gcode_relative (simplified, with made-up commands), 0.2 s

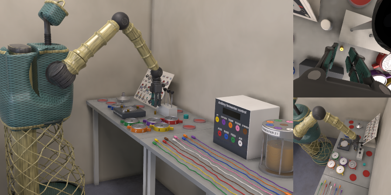R 789 -123 83, 0 1 -100, -5 -100 -1, 34. Base. Camera -618 -2487 780, 48 85 -23, 87 -49 2

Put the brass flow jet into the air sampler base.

G91 G1 X-2.4 Y0.3 Z-22.4 A0.0 B0.0 C-0.5 S33.8
